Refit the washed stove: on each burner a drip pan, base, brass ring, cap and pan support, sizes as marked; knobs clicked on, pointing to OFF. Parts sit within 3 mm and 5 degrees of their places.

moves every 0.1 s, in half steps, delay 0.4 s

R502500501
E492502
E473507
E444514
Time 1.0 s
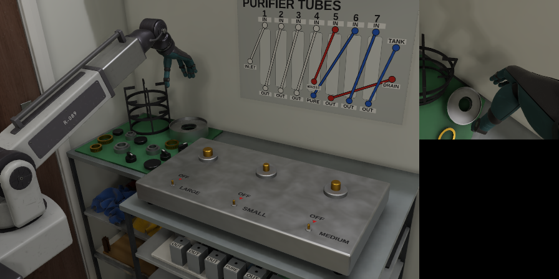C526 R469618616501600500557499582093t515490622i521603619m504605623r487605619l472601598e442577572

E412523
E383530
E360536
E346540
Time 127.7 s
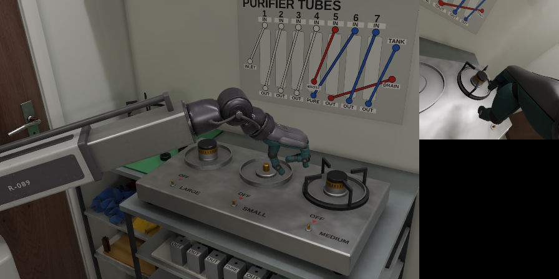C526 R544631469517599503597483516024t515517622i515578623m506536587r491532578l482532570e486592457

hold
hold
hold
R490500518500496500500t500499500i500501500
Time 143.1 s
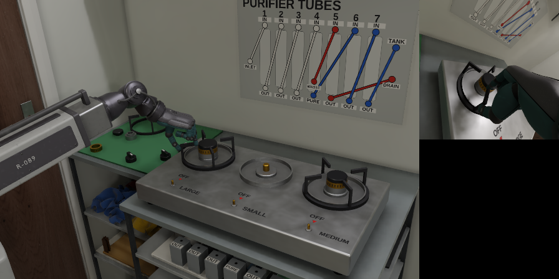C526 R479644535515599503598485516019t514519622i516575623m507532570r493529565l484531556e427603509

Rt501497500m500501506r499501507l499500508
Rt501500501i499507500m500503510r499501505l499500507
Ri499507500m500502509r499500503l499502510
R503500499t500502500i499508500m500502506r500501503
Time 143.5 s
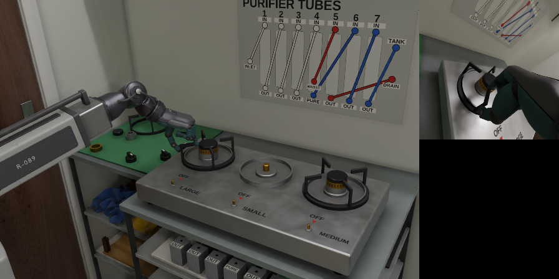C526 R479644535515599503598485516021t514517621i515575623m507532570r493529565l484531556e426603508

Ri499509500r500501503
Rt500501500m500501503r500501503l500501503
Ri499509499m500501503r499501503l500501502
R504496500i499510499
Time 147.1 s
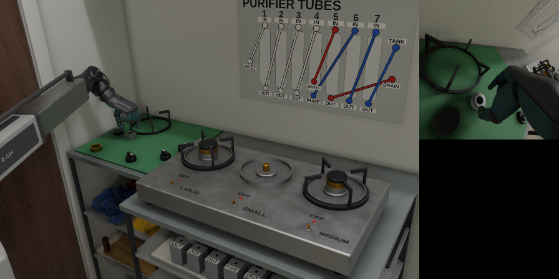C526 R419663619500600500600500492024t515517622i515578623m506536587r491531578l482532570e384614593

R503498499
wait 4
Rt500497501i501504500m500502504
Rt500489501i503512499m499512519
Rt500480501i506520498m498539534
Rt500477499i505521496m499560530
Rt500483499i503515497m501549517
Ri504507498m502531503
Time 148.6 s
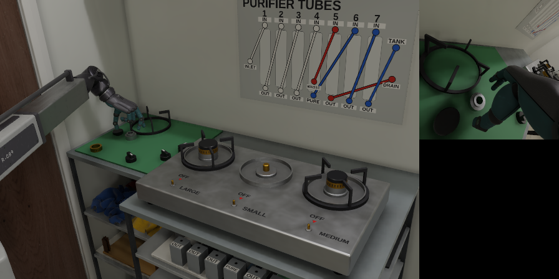C526 R419663619500600500600500492092t515492622i521603619m505594624r491531578l482532570e385614593

R501520507t500508500i500493502m500489500
R499532506t500510500i500490503m500489500
R501538503t500510499i500490502m500489500
R502532501t500510500i500492502m500489500
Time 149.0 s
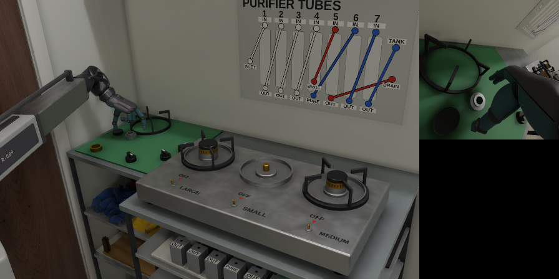C526 R419663619500600500600500492093t515491622i524603619m506602623r491531578l482532570e385614593

R502520501t500511500i500492501m500489500
Rt500510500i500491500m500489500
R501502498i500489500m500488500
Rt500506500i500489500m500495500
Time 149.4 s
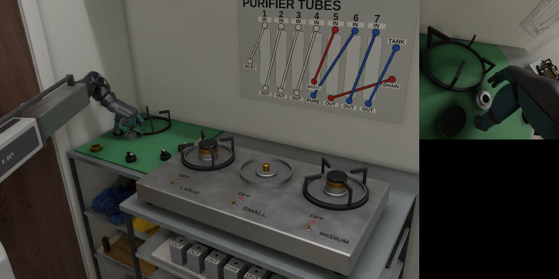C526 R419670620500600500600500492072t515503622i524591622m506588623r491531578l482532570e384620594

R503500499t500506500i500489500m500495500
Rt500507500i500495500
Rt500508500i500495500
Rt500502499i500498500m500497499r500500499
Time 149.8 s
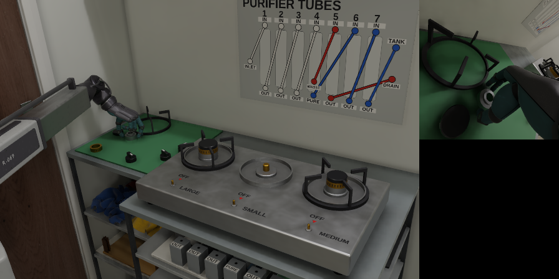C526 R418672620500600500600500492048t515514622i524580623m506574623r491531578l482532570e384622594

Rt501509497i499494499m500492497r500499496l501499497
Rt501515495i499492498m500489496l502499496
Rt501516496r500499496
Rt501519496i499490499m500488497r500499496l502500496
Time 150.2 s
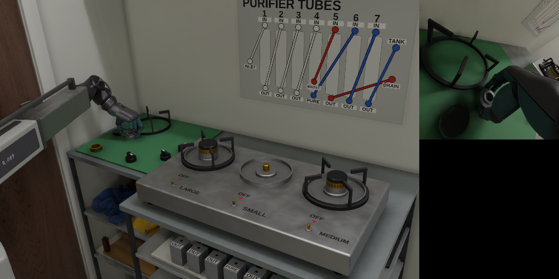C526 R418672620500600500600500492038t515518623i524571623m506572623r491531578l482532570e384622594

Rr500499496l502500496
Rt500513497i499494499m500491498r500499496l501499496
Rr500499496l501499496
R503496499r500499496l500499496
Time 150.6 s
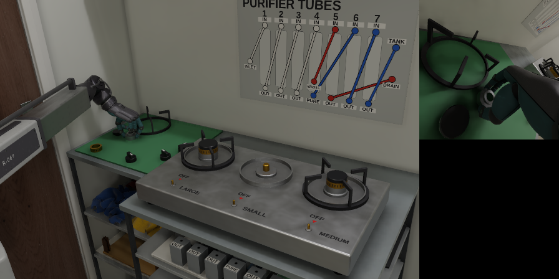C526 R419672620500600500600500492036t516519621i524569623m506571622r491530574l483531566e384622594

R503480499r500499496
R506460497r500499496l500501498
R523438487r500500496
R543424475500498500500t501515497i500494499r500500496l501501499
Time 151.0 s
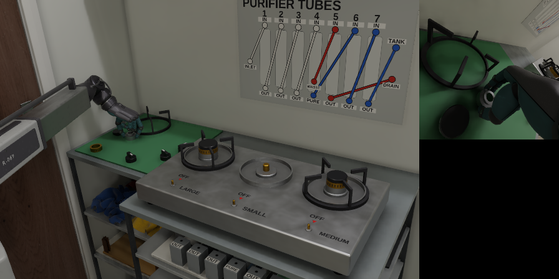C526 R419672620500600500600500492036t515518622i523569623m506570623r492529570l484530560e384621594

R564426462500496500500t501517496i500493499m500490497
R579436454500496500500t501519496i499492499m500489497r500500497
R588448450500496500500t501520495m499488496
R590458447500496500500
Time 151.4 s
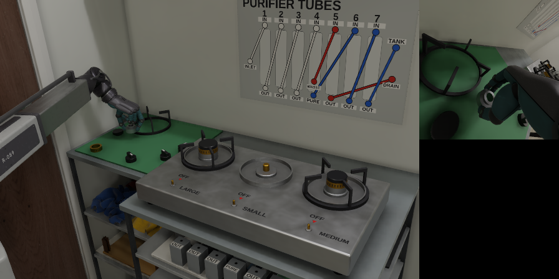C526 R423660617500600500600500493036t515518622i524569623m506570623r492528566l483531557e388611591

R591464445500496500500
R592470443500494500500
R593474441500494500500
R592476439501496498500
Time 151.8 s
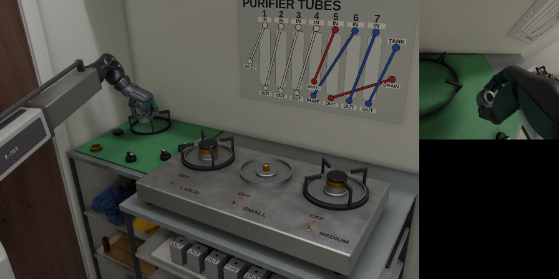C526 R441648607500600500600500496036t515518622i524569623m506570623r492528565l484531557e404601581

R592480436501496498500
R591480433500494500500
R589480432
R587482431500496500500
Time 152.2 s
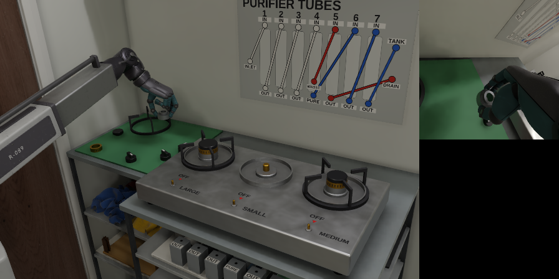C526 R461642594500600500600500500036t515519622i524569623m506570623r492528565l484531557e421596569

R585482428501494498500
R582482424499494497500
R580482423498496499500
R579482422500496500500
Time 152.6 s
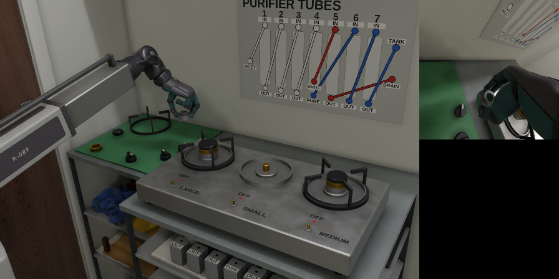C526 R480638580499600500600501504036t515519622i523569623m506570623r492528565l484531557e437592555

R576482418500496500500
R573482417500494500500
R571482416
R571484416501496498500
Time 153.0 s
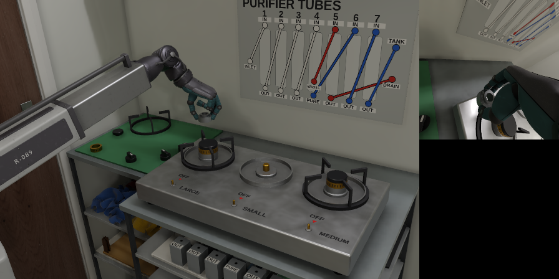C526 R497634563500600500600500508036t515519622i523569623m506570623r492528565l484531557e452589540

R570488413501494498500
R567490411498494499500
R565494410498496499500
R565502410500496500500
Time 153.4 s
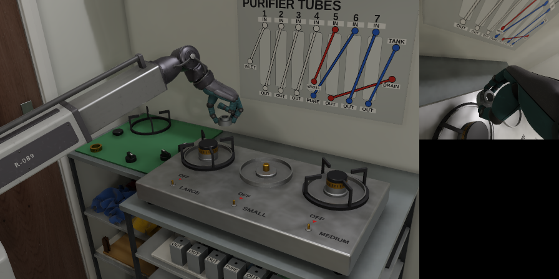C526 R513630544500600501599500511036t515519622i523569623m506570623r492528565l484531557e466586523

R563514409500496500500t500519496
R558526413500496500500
R545544434499496497500
R531558455
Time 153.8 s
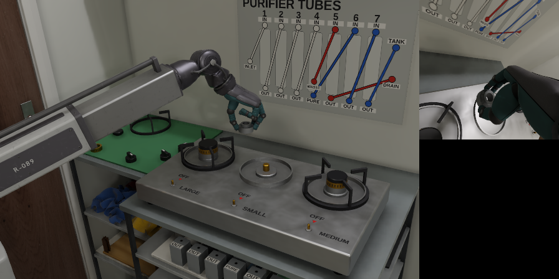C526 R527629525500600500599500516036t515519622i523569623m506570623r492528565l484531557e479585506

R517552477
R506538494500500500500
R499520502
R499506502
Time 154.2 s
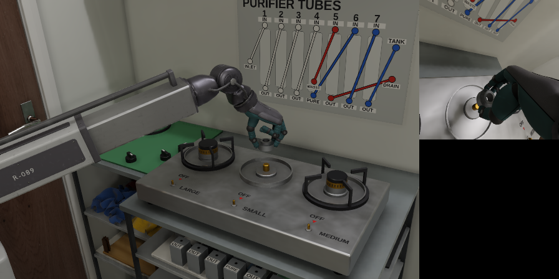C526 R537638510500600500598500518036t515518622i523569623m506570623r492528565l484531557e487593492

hold
hold
hold
hold
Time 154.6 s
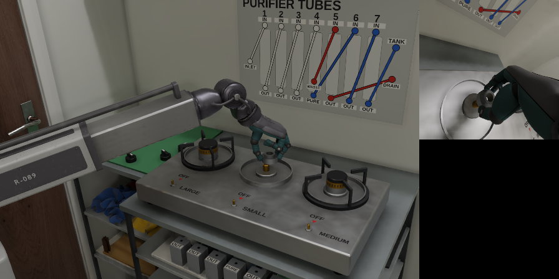C526 R538643508500600500598500518036t515518622i523569623m506570623r492528565l484531557e488597491

hold
R498500504
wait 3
R494506503
R488510505
R488510505
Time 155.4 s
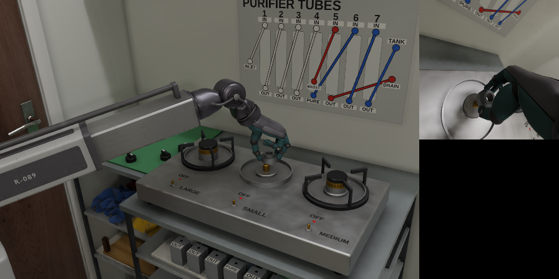C526 R538643509500600500598500518036t515518622i523569623m506570623r492528565l484531557e488597491

R491508504
R495512504
R498516504
R501518503
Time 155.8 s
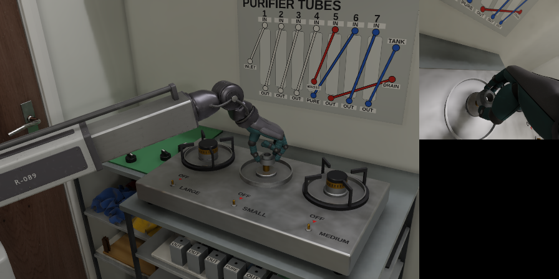C526 R536645509500600500598500518036t515518622i523569623m506570623r492528565l484531557e486599492

R499520502
R499518502
R499516502
R499512502t503519496i499491498m500487496
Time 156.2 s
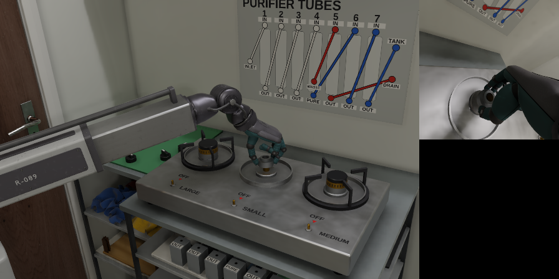C526 R535648510500600500598500518036t514519622i523569623m505570623r492528565l484531557e485601492

hold
hold
R499500502t501510498i500496499m500493498r500500499
R499498502t499500500i500500501m499500500r500500499l500500499
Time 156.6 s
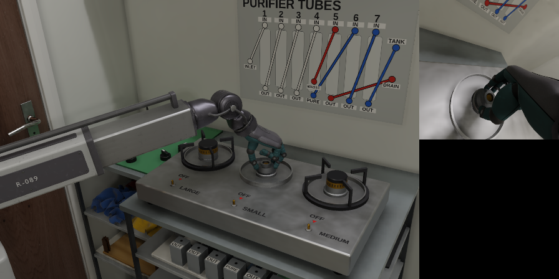C526 R535651510500600500598500518036t514519622i523569623m505570623r492528565l484531557e485604492

Rt500499500m500501500r499500500l499500500
R499494502i500501500r499500500l500500501
R500480500t500499500i500501500m501500500r501500500l500500501
R499462502t500499500i500501499m500501500r501500500
R489440508500498500500t500495500i500505499m500505499l501500501
R473424517500496500500t501493500i500511499m500510499r499500503l500500505
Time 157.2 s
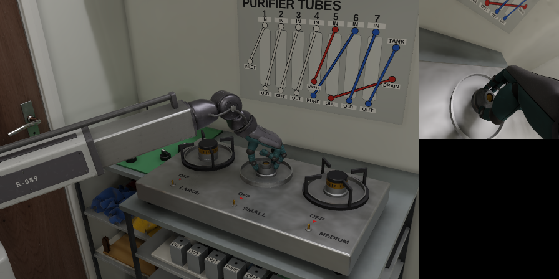C526 R535651510500600500598500518039t514517622i524570624m505572623r492528565l483531556e485604492

R448430533499492502500t501491500i500514500m500511500r499502507l500501509
R427448547499488502500t501492500i500512500m501510500r499502508l499500507
R414466553500486500500t500496500r500501506l500500506
R409480558500486500500t500499500r500501503l500500505
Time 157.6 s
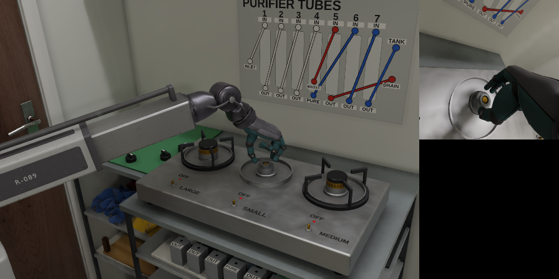C526 R533641511500600500598499519045t514514622i524573623m506576623r492528566l483531557e483594493

R407490559500486500500t500501500r500501503
R408498557501486503500
R408504557501484503500r500501502l500501502
R409506558500484500500l500501502
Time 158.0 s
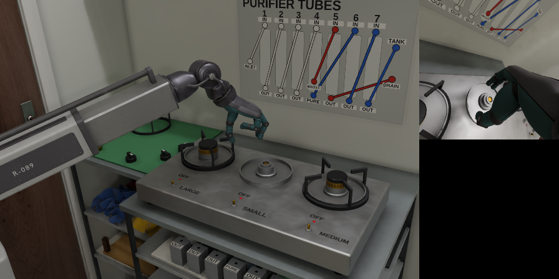C526 R517631521501600500596499528065t515506622i524587623m506587623r492530575l482531565e467587500

R409508558500486500500l500501502
R409510558501486503500l500501502
R409512558501486503500
R408512557500486500500
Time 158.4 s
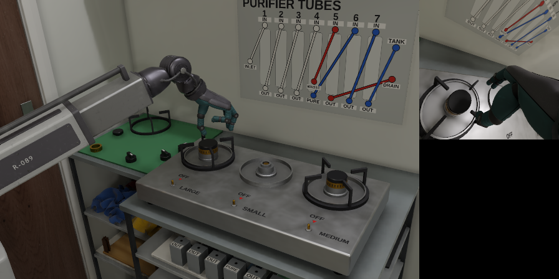C526 R497631533500600500592500538065t515507622i524587623m507587623r492531578l482531569e450587507

R408512557500486500500
R409510558501484503500
R409510558501484503500
R410512556501486503500
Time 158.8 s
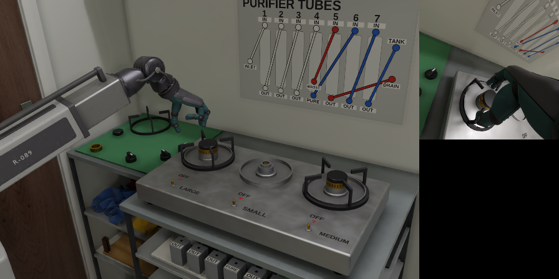C526 R477633545501600500588500547065t515507622i524587623m507587623r492532578l482532570e433590514

R410512556500486500500
R409512558500486500500
R408512557501484503500
R410514556501484503500
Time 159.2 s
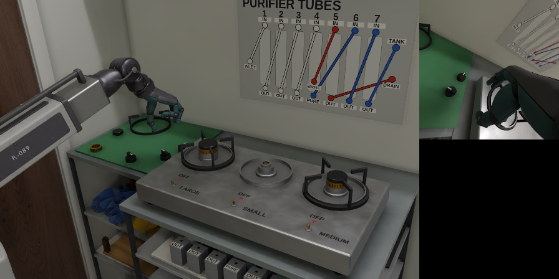C526 R457635558500600500582500557065t515507622i524587623m507587623r492532578l482532570e418592522

R410514556502486501500
R409514558502486501500
R410518556499486502500
R411522554499486502500
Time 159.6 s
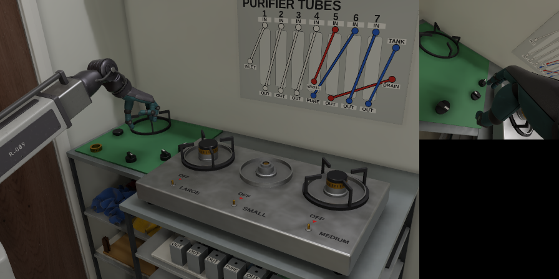C526 R436637570500600500575500566065t515507622i524587623m507587623r492532578l482532570e403594530

R413526555502486501500
R413530555502486501500
R417540553501486503500
R423550549501486503500
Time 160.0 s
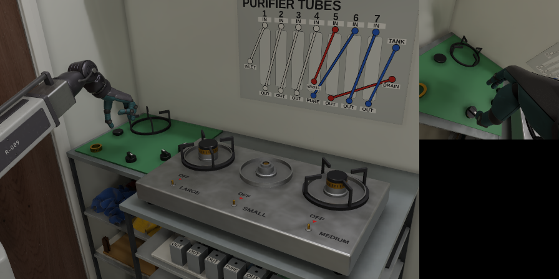C526 R416641582501600499568500573065t515507622i524587623m507587623r492532578l482532570e388597538

R441560538502490501500
R459566525500494500500
R479556514499496502500
R495538504
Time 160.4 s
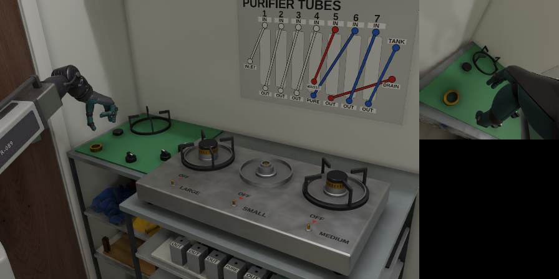C526 R397649594500600500560500580065t515507622i524587623m507587623r492532578l482532570e375604547

R502518501
hold
hold
hold
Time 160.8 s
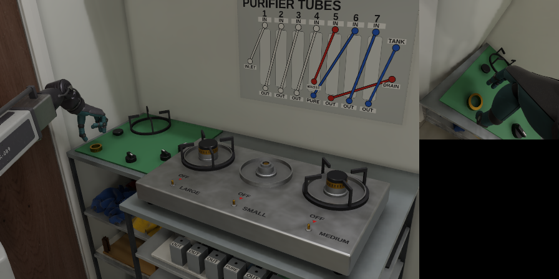C526 R389661599500600500557500582065t515507622i524587623m507587623r492532578l482532570e371613550

hold
hold
hold
R505500498
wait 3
R502510501t500503500i500496500m500496500
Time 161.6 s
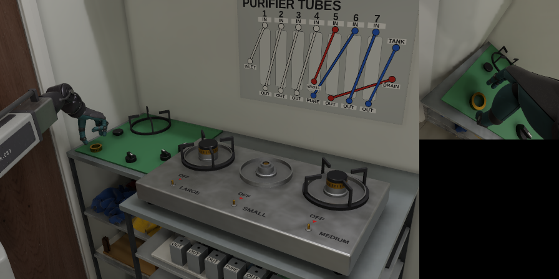C526 R389663599500600500557500582065t515507622i524587623m507587623r492532578l482532570e371614550

R501522503t500507500i500493500m500493500
R501534503t500510500i500490500m500490500
R502538501t500510500i500489500m500489500
R502532501t500507500i500489500m500489500
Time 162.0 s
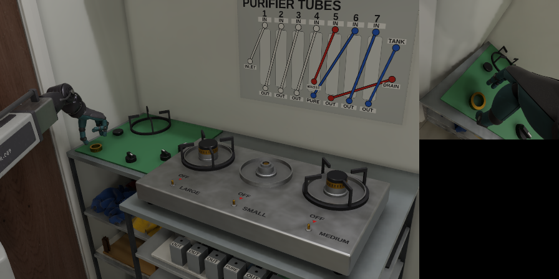C526 R389664599500600500557500582061t515509622i524585623m507585623r492532578l482532570e372615550

R502518501t500505500i500495500m500495500
R503510499t500495500i500499500m499500500
Rt501502499i499497499m500498499r500499498l500500499
Rt501511497i499493499m500494498r500499496l501499496
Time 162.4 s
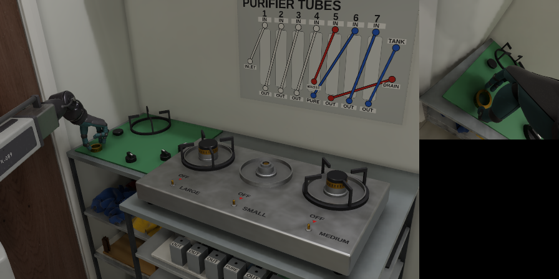C526 R389671600500600500557500582040t515518622i524573623m507573623r492532578l482532570e371621550

Rt502517496i499491498m500491497
Rt501515497i499491499r500499496l502499496
Rt501517496i499487498m499489497r500499496l502500496
R502496501r500499496l501500496
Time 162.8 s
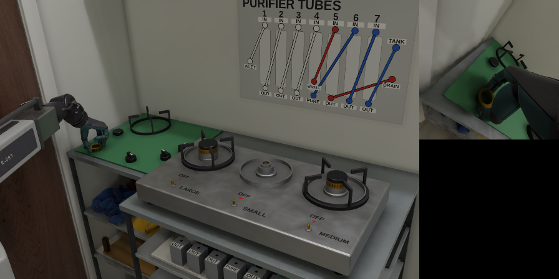C526 R389672599500600500557500582039t515518622i524572623m506571622r492531577l482532569e371622550

R503480499t501518496m500490498r500499496l501499496
R506462497t501519495r500499496l500499496
R523440487500502500500r500499496l500500496
R542424477500506500500t502520495r500499496
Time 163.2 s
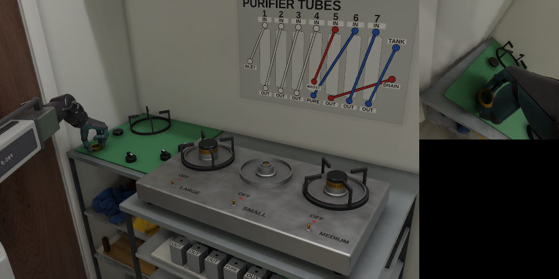C526 R389672600500600500557500582037t515518622i524570623m506569622r492530572l484531563e371621550

R561426463500510500500r500499496l500501498
R575436454500512500500r500500496
R584448450500512500500
R588458447500512500500
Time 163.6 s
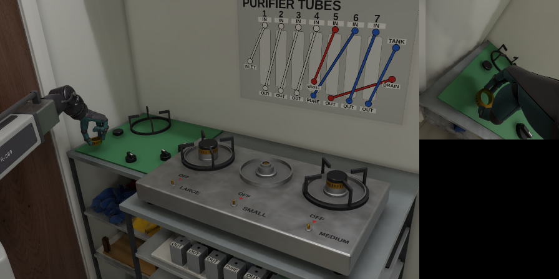C526 R394660597500600500558500581037t515518622i524570623m506569623r492529568l483531559e375612548

R591464445500514500500r500500497l501500500
R591470445500514500500
R593474446498514499500
R594478444498514499500
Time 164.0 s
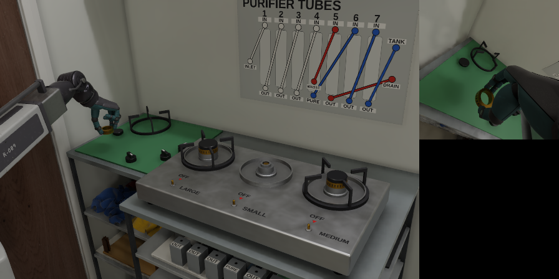C526 R411648586500600500565500576037t515518622i524570623m506569623r492529565l483531557e387602539

R594480444501516498500
R594482444501516498500
R594482444498514499500
R594482444498514499500
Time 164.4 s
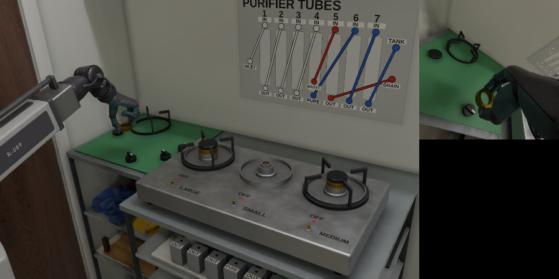C526 R430642574499600500573500569037t515518622i524570623m506569623r492528564l483531556e401597531

R594482444498514499500
R594482444500514500500
R596482445500514500500
R594482444499514497500
